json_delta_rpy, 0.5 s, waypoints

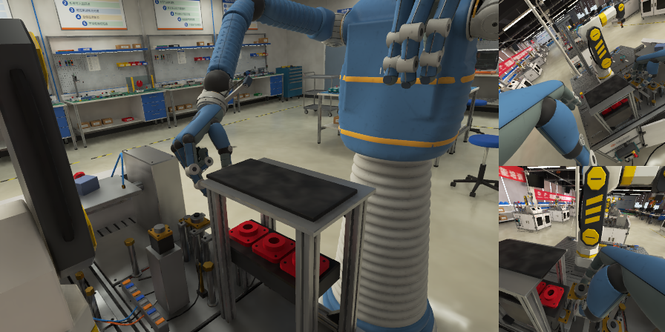R 913 -72 1187, 4 48 -88, 100 1 5, 24, tips 27 41 198, 27 111 200, 11 72 101, -19 69 90. L 687 294 1450, 0 0 -100, -100 0 0, 154, tips 27 17 196, 37 -167 198, 7 -168 200, -22 -169 194. Camera 1330 514 1498, -63 -69 -35, -72 69 -6

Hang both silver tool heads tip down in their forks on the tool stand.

{"right": {"position": {"x": 1.9, "y": -1.8, "z": -50.3}, "rotation": {"roll": -0.1, "pitch": -0.4, "yaw": -0.5}, "grip": 0.06, "thumb": {"thumb_x": 1.8, "thumb_y": 18.3, "thumb_z": -4.1}, "index": {"index_x": 2.1, "index_y": -17.8, "index_z": -3.9}, "middle": {"middle_x": 0.0, "middle_y": 0.0, "middle_z": -0.1}, "ring": {"ring_x": 0.0, "ring_y": 0.0, "ring_z": -0.1}}, "left": {"position": {"x": 0.5, "y": -0.3, "z": -0.3}, "rotation": {"roll": 0.1, "pitch": 0.0, "yaw": 0.0}}}
